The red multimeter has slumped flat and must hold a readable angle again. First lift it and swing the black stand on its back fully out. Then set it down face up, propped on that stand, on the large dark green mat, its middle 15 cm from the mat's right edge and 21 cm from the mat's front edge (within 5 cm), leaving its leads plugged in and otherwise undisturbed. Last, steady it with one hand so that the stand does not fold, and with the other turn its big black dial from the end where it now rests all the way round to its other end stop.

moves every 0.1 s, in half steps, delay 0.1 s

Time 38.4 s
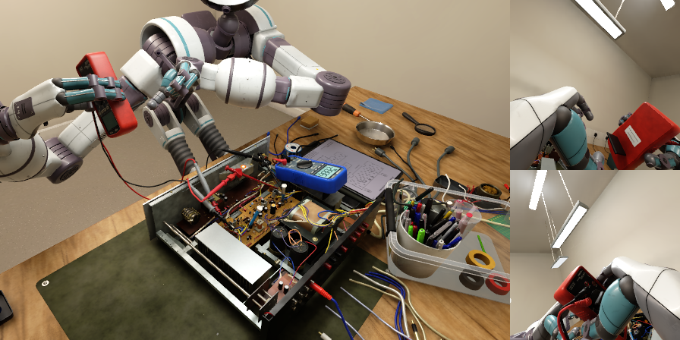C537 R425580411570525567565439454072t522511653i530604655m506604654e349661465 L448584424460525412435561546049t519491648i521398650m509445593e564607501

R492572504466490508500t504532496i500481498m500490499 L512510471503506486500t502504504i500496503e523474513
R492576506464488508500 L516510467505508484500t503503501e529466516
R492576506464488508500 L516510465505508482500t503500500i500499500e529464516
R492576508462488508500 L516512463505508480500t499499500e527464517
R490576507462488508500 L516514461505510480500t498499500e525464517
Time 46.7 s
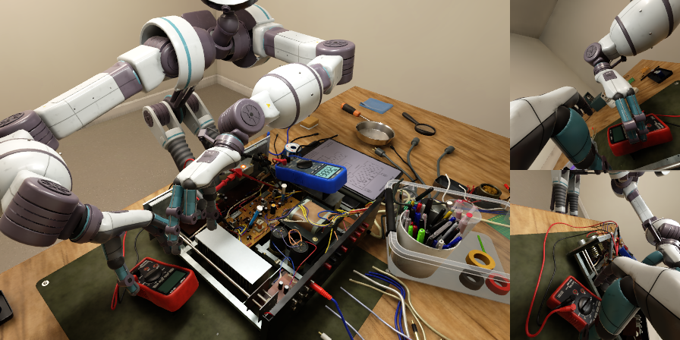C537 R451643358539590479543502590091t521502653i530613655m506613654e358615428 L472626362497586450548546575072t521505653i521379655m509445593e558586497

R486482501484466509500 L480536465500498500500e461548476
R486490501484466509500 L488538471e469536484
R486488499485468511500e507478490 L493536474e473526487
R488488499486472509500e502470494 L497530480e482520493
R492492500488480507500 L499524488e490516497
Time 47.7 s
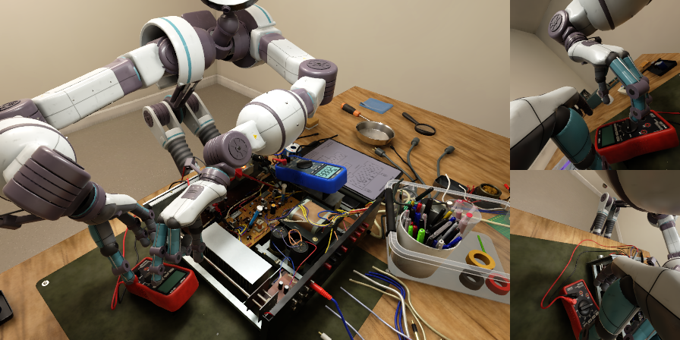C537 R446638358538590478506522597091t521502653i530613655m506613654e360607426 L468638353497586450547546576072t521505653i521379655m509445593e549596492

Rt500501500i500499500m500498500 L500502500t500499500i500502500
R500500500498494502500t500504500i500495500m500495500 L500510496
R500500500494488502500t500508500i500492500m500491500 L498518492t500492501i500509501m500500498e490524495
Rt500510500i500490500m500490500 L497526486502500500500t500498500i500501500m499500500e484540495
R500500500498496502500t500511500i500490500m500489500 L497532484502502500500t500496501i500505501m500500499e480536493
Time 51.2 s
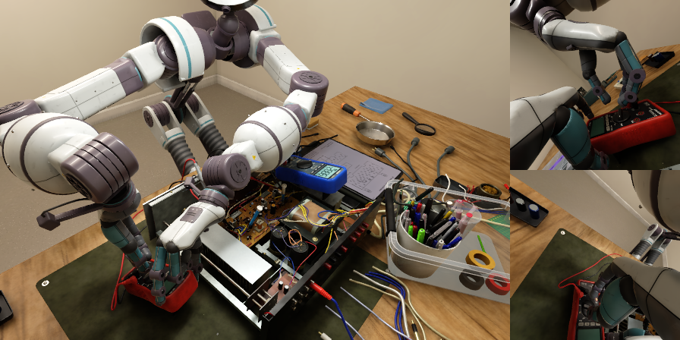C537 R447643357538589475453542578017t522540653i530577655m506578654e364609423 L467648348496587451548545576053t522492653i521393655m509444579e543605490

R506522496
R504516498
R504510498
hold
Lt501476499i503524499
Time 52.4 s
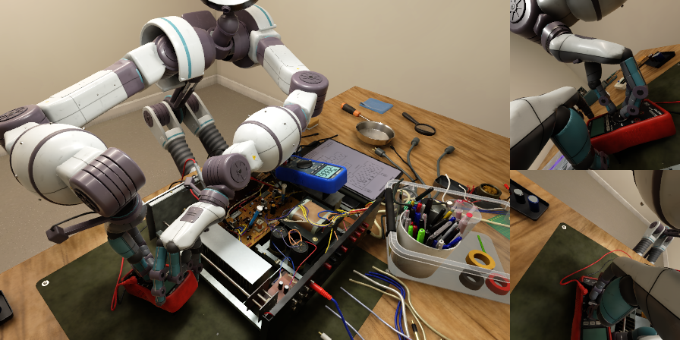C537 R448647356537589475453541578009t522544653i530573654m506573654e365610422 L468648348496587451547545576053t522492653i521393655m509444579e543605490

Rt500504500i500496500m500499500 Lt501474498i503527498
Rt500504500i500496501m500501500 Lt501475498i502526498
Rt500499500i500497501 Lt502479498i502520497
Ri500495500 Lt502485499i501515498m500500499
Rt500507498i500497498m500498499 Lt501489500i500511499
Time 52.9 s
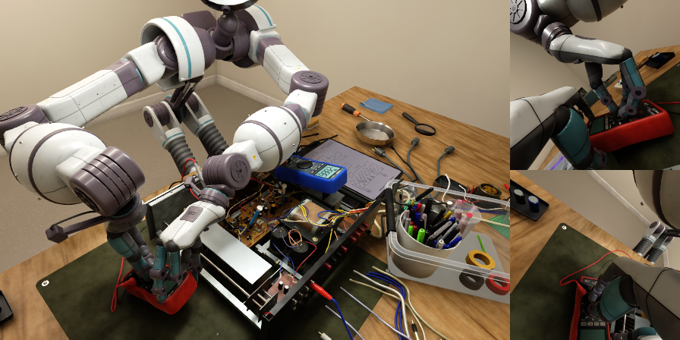C537 R448647356538589475453542578002t522546653i530567655m506572654e365610423 L467648348496587450548545575047t521488653i522397655m509444579e543605490

Ri500498498m500497499 Lt501493500i500508500
Lt501495500i500506500m500500501
R502506498 Lt501496500i501504500m500501503
R502508498 Lt501497500i500503500m500501504
R504512496 Lt501497500m500501505
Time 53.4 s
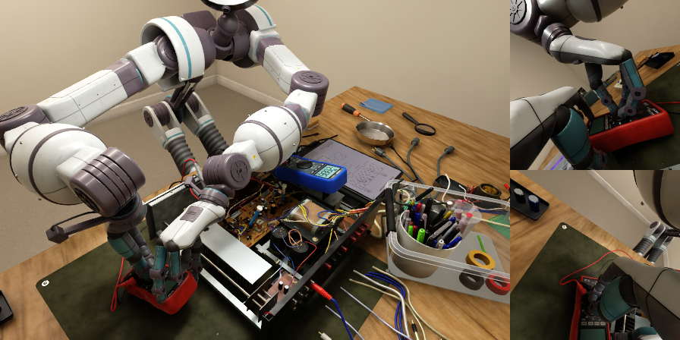C537 R448647356538589475453542578000t522549653i530565653m506570654e365610423 L467648348496587450548545575048t520489653i521396654m509444579e544605490

R504514496 Lt501498500i500502500m500501505
R504514496508514498500e504500498 Lm500500505
R502514498518534493500e502504500 Lm500500504
R502514498524550491500e498504502 Lm500500503
R502514498526554491500 Lt502498500i500501500m500500503
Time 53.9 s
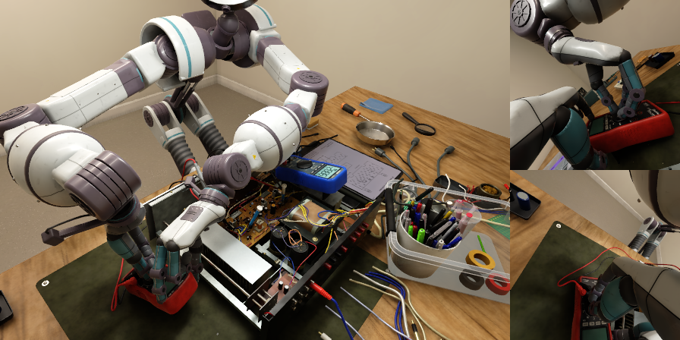C537 R448648356537590476467537587000t521548653i530565653m506570653e365610423 L468648348496587450548545575049t520490653i522396654m509446587e543605490

R502512498526554491500
R502514498526554491500 Lm500500502
R502514498526556491500
R502512498524556491500
R502512498523554489500t504505499 Lm500500501
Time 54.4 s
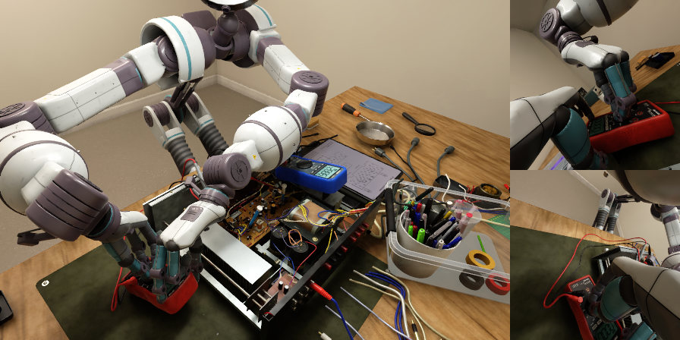C537 R448648357533592478517518597000t520549653i530565653m506571654e361607425 L468648348496587450548546575049t520490653i522396654m509446591e543605490

R504512500523554489500
R504512500521556489500
R504512502521556489500e467370528
R504512500519556487500e477382527 Lt501495500i500502500
R504512500519556485500 L498504496t501491500i500505500m500500497
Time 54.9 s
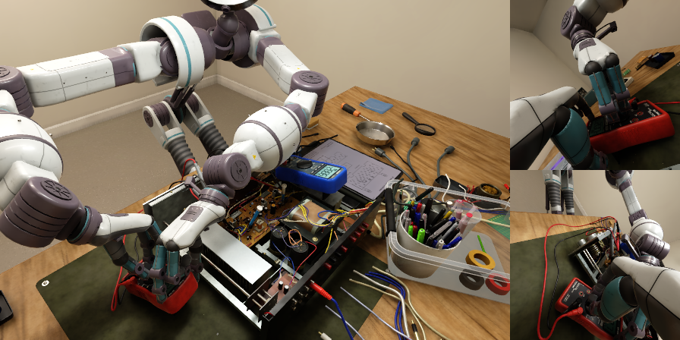C537 R449648357530593479558499581000t520549653i530565653m506570654e353586430 L468648348496587450548546575050t520491653i521396654m509446591e544605490

R504512500519556485500 Lt501490500i500507500m500500496
R504512500521554485500 Lm500500496
R504512500519554485500e478464531 Lt502490500i501506500m500500496
R504512500519556487500e470486534 Lm500500496
R506512500519556487500e466508532
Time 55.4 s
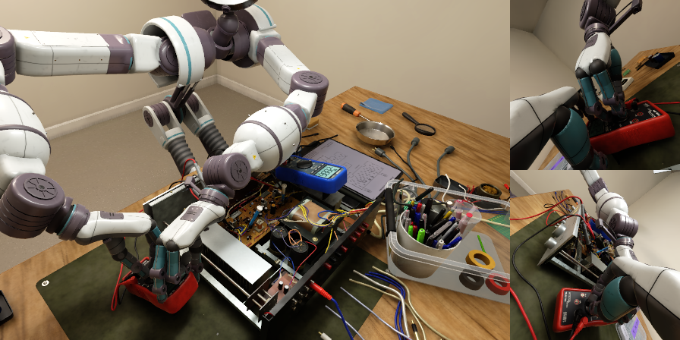C537 R449648358531593479589480542000t521549653i530565653m506570654e348567438 L467648348496586450548546575049t519491653i521397654m509446586e543605490

R506512500519556485500e464512534 Lt502491500m500500496
R506512500519556485500e466512534
R508512500519556487500e472510530 Lt502492500i500504500m500499498
R508512500519554487500e475506527 Lt502494500i500502500m500500501
R508512500519554485500e483494523 Lm500500503
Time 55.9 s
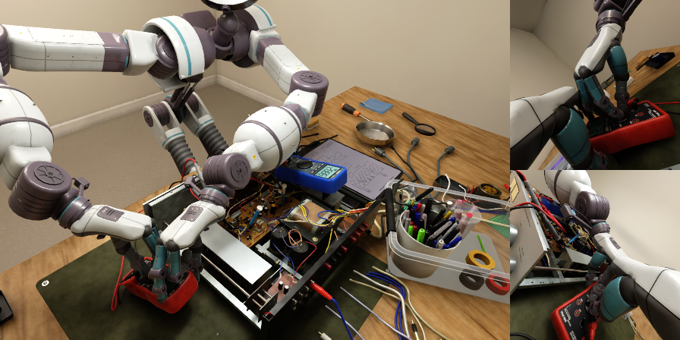C537 R449648358530593479593466484000t521549653i530565653m506570654e338568449 L467648348496586450548546575050t519491653i521397654m509445581e543605490

R508512498517552487500e495480514 Lt502495500i500501500m500500504
R508512498515544489500t504505499e506466506 Lt502492500i501504500
R508512498513538489500e516454499 Lt502491500i501505500m500500499
R508512498511536489500e528440494
R508512498512534491500e541430488 Lm500500497
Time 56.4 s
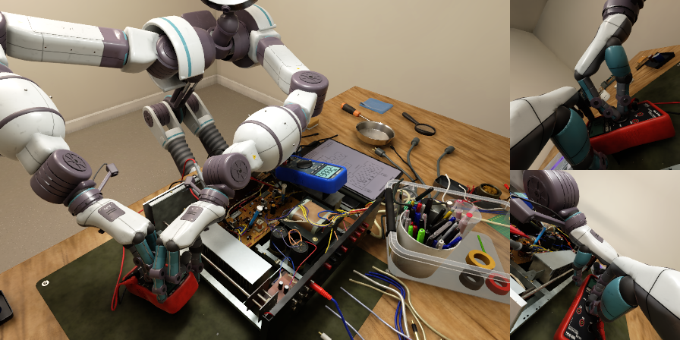C537 R450647357531593480574463444000t521549653i530565653m506570654e340555451 L467648348496586450548546575050t519491653i521397654m509445584e543605490

R508512498512532491500e549426485 Lt502493500i500503500m500500499
R510512497512532491500e555428483 Lt502494500i500502500m500500501
R510512497512534491500e567424480 Lt502495500i500501500m500500503
R508512498514540491500e577424478 Lm500500504
R510514497512534491500e567442480 Lt502495500i500501500m500500504
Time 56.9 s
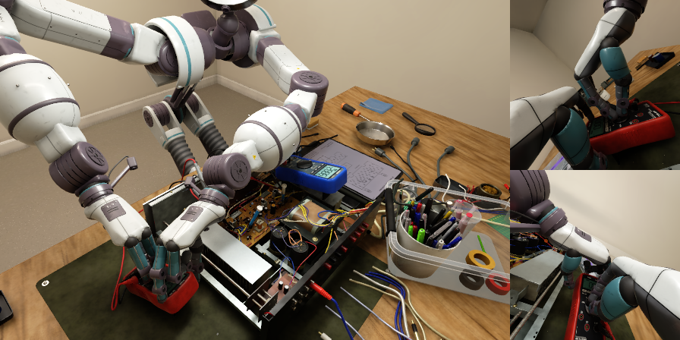C537 R450647357531593480551466421000t521549653i530566653m506569653e356534448 L467648348496586450548546575050t519492653i521397654m509445585e544605490

R508514498506520496500e537474486 Lm500500504
Rt502505498e514496491
Lt503492500i501504500m500501500
Lm500500497
R506512498498494500500t501503500m500499500 Lm500500496
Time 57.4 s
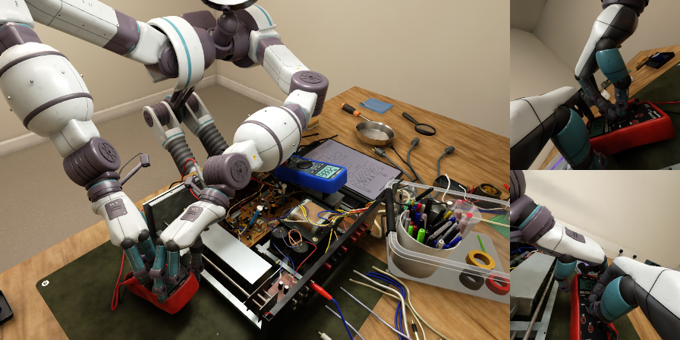C537 R450647357531593479540468414000t519549653i530565653m506571654e361530447 L468648348496586450548546575050t519492653i521397654m509446588e544605490

R504508498494482502500t501500500i500501500e474528501 Li500503501
R500506500492474504500t501499500m500501500e464536506 Lt503494501i500502501
R500504500492474504500i500501500 Lm500500501
R500500502494480504500t501498501i500501500m500502500 Lt502496500i500502500m500500502
R496494502496488502500t501497501i500501500m500502500 Lt502495500i500503500m500500503
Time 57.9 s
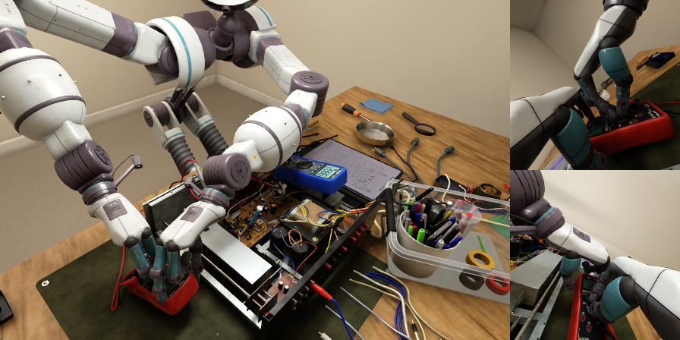C537 R451647358531593480555465424000t519549652i530567653m506571654e352538449 L468648348496587450548545575050t519491653i521396654m509446586e544605490

R494486502t501494500i500505500m500505500 Lt503491500i501506500m500500501
R492474504500498500500t501490500i500510500m500508500 Lt503491500i501508500m500500497
R488466509t501490500i500511501m500508500 Lt503493500i501506500
R486464509i500508501 Lt503495500i500505500m500500497
R488468507t501497500m500501500 Lt503496500i500504500
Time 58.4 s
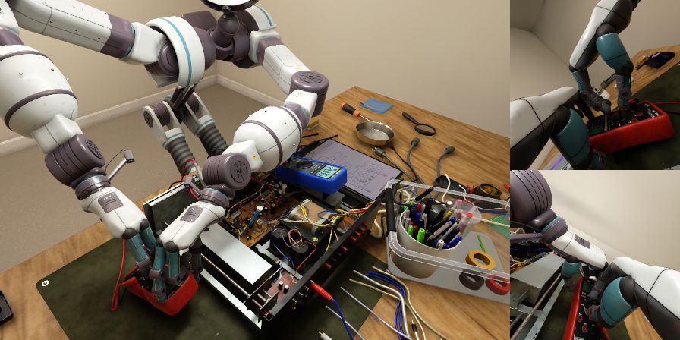C537 R448641359531593480558465426021t520538653i530577654m506580654e348536455 L467648348496587450548545575048t519489653i522396654m509446584e543605490

R494484502 Lt503497500i500503500m500500501
Li500502500m500500503
Lt502498500m500500504
hold
R500500500 Lm500500503
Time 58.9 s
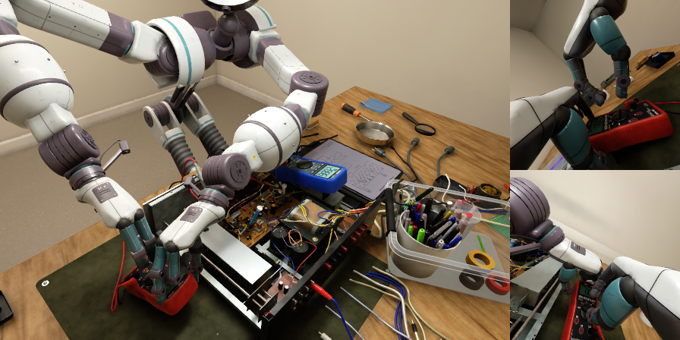C537 R447638360531593480558465426023t521536653i530580654m506580654e348535456 L467648348496587451548545575049t519490653i521395654m509446587e543605490

R500498500t500498500i500502500m500502500 Li501502500
R496484496t500494500i500506500m500505500 Lt502501501i501499501m500500502
R489466489t500491500i500509500m500508500 Lt501507501i500492501m500500503
R481448479t500489500i500511500m500510500 Lt501512500i500488500m500500503
R472438469t500489500i500511500m500511500 Li500489500m500500503
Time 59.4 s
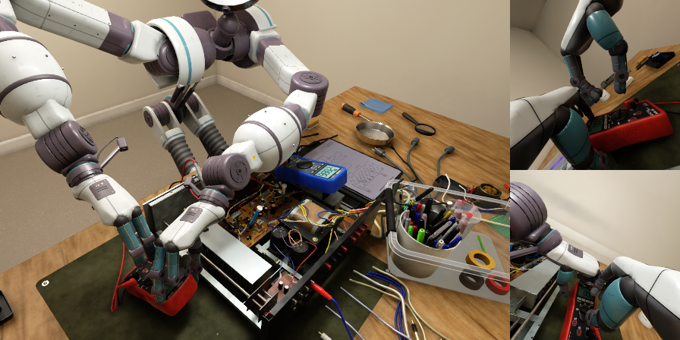C537 R446633358531593480558465426037t521529653i530587654m506587654e346534459 L467648348496587451548545576056t521494654i521390655m509446591e543605490

R464440462t500489500i500511500m500511500 Lt500506500
R455446454t500491500i500508500m500509500e465536514 Li500498500
R453450450e464546508
R453452450e472542504 L500500500
R460462458e484530501 L500492504
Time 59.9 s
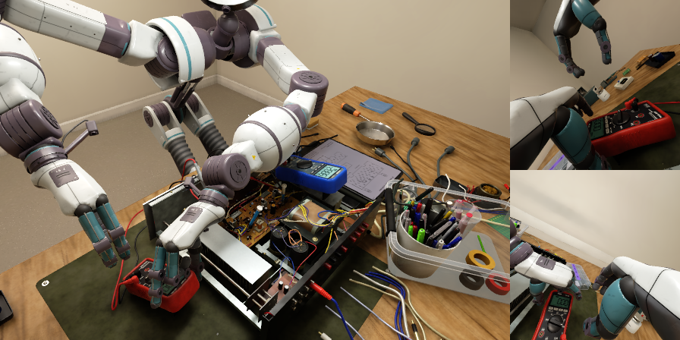C537 R436618347531593480558465427064t521516653i530600654m505601654e338543462 L467648348496587451548545576069t521503654i521381655m509446593e543605490

R470470468 L503480510
R485484483 L503468518
L501460524e525472509
R498498500 L506452530
L510446534
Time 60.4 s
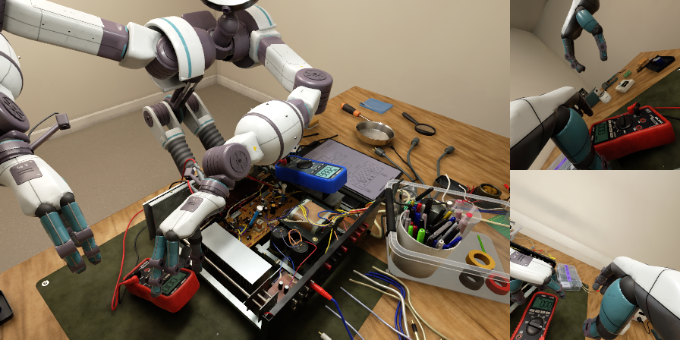C537 R430613341531593480558465427065t521515653i530600654m505601654e337546462 L468641352497587450547545576069t521503654i521381655m509446593e549600492

L514444537502500500500
L520438539
L520436543e543458520
L520436545e545456526
L520436543
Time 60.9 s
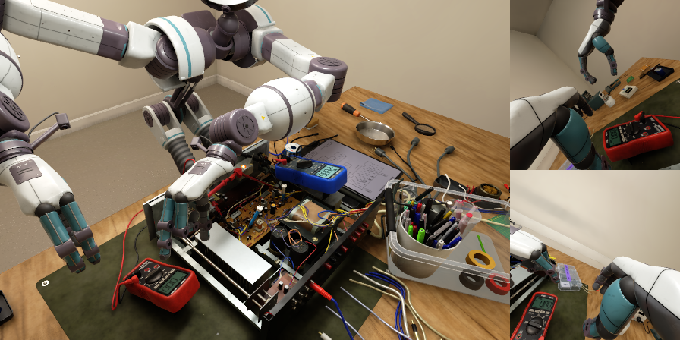C537 R430613341531593480558465426065t521515653i530600654m505601654e337546462 L472625362497587451547545576069t521503654i521381655m509446593e560591498

L520436541
L516448535
L513462525
L507478514
hold
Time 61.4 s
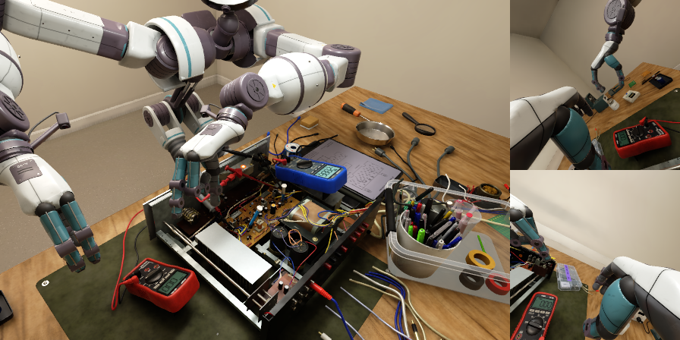C537 R430613341531593480558465426065t521515653i530600654m505601654e337546462 L476611371497587451547545576069t521503654i521381655m509446593e567584503

hold
L500502500
hold
hold
R500500500
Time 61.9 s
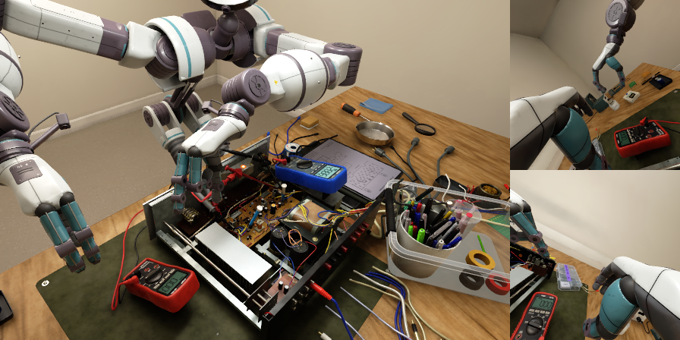C537 R430613341531593480558465426065t521515653i530600654m505601654e337546462 L476611372497587451547544576069t521503654i521381655m509446593e567584503

hold
hold
hold
hold
hold
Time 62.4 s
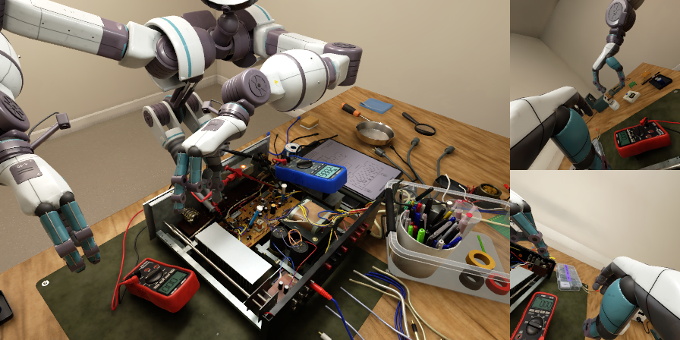C537 R430613341531593480558465426065t521515653i530600654m505601654e337546462 L476611372497587451547544576069t521503654i521381655m509446593e567584503

done
